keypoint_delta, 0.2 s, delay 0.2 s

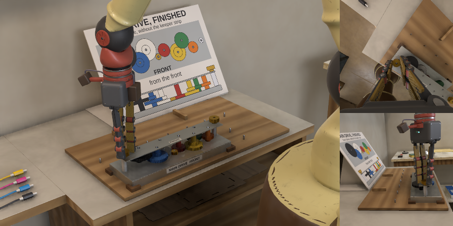R -131 633 1161, 0 100 0, 26 0 97, 23. Camera 732, -1 43 90, 100 3 0

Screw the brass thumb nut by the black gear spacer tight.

R500500500497499488504499513
